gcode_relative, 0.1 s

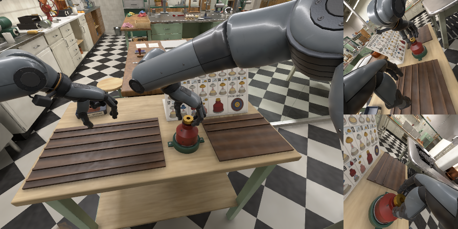R 554 -28 135, -1 1 -100, -6 -100 -1, 38, tips 18 20 124, 26 73 125, 6 76 125, -14 68 121. L 491 252 171, 1 -1 -100, -70 71 -2, 58, tips 17 -9 124, 27 -84 125, 6 -84 125, -13 -40 66. Base. Head 3 40. Camera 136 6 494, 77 4 -64, 6 -100 0

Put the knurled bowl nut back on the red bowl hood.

T1 G91 G1 X0.5 Y0.6 Z0.5 A-0.2 B-0.3 C11.0 S47.3
T1 M100 (middle) 0.0 -1.3 0.1
T2 G91 G1 X0.0 Y0.0 Z0.0 A0.0 B0.0 C0.0 S58.3
M100 (base) 0.0 -0.1 0.0
